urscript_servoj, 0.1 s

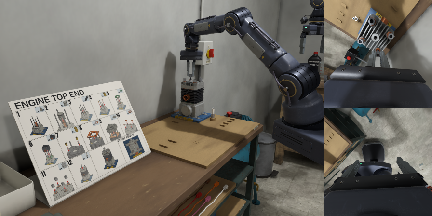R joints -14 5 20 99 -18 88 36, 341 -125 1209, 0 0 -100, 0 -100 0, 110. L joints 11 43 -4 48 -17 84 143, 592 399 1084, 0 0 -100, 40 92 0, 13. Torso joints 574. Base. Camera -724 959 1298, 92 -28 -27, -29 -96 0
servoj([-0.2458, 0.0837, 0.3453, 1.7278, -0.3167, 1.5395, 0.6360]) # right
rq_move(0) # right
servoj([0.1926, 0.7572, -0.0763, 0.8337, -0.2912, 1.4695, 2.5016]) # left
rq_move(225) # left
set_torso([0.574])
set_base([0.000, 0.000, 0.0000])

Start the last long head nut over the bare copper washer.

servoj([0.1953, 0.7595, -0.0776, 0.8478, -0.2903, 1.4529, 2.5031]) # left
rq_move(255) # left
set_base([0.000, 0.000, -0.0002])
